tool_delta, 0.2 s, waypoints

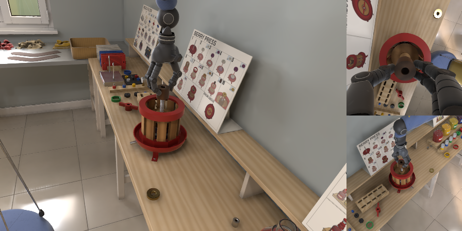R -6 399 902, 0 100 -1, -82 0 -58, 42, tips 0 -32 177, 15 32 178, -15 32 178. Base. Camera 1452, 4 50 86, 100 -8 0

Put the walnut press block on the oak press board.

R500500523500500500485t500512497i500491498m500492498 B500500500
